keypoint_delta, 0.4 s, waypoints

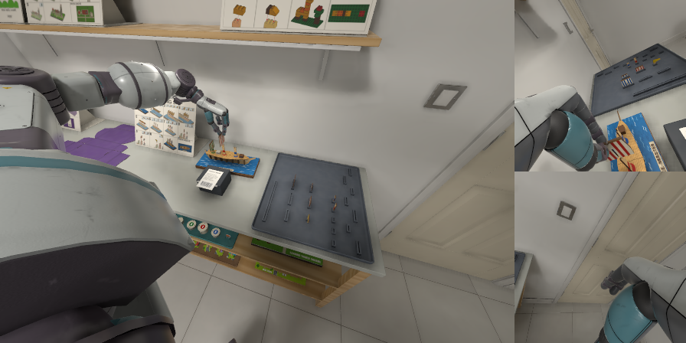R 556 143 93, 0 100 0, 74 0 68, 119, tips 21 -14 152, 30 130 154, 6 130 155. L -172 441 733, 11 99 -4, -99 11 4, 0, tips 22 -48 153, 25 -67 155, 9 -55 82. Base. Head 48 44. Camera 639, 0 69 72, 100 0 0

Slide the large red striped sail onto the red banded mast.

R500500500 L501505500495500500504499500t501495498i501505498m500500501 B500500500
